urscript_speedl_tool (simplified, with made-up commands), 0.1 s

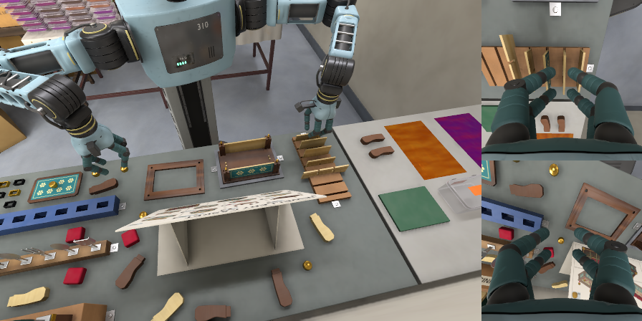R -353 509 348, 0 100 0, 88 0 48, 33, tips 19 -25 131, 19 25 131, -19 25 131, -19 -25 131. L 245 569 520, -1 100 -1, -19 0 98, 16, tips 18 16 131, 19 -16 131, -19 -16 131, -19 16 131. Base. Camera 691, 0 82 57, 100 1 0

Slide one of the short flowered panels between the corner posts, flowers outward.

right: speedl(in_tool([0.000, 0.000, 0.000, 0.00, 0.00, 0.00]), a=5)
right: rq_move(179)
right: set_thumb([0.000, 0.000, 0.000])
right: set_index([0.000, 0.000, 0.000])
right: set_middle([0.000, 0.000, 0.000])
right: set_ring([0.000, 0.000, 0.000])
left: speedl(in_tool([-0.010, 0.005, 0.095, 0.00, 0.00, 0.00]), a=5)
left: rq_move(220)
left: set_thumb([0.000, 0.000, 0.000])
left: set_index([0.000, 0.000, 0.000])
left: set_middle([0.000, 0.000, 0.000])
left: set_ring([0.000, 0.000, 0.000])
set_base([0.000, 0.000, 0.00])
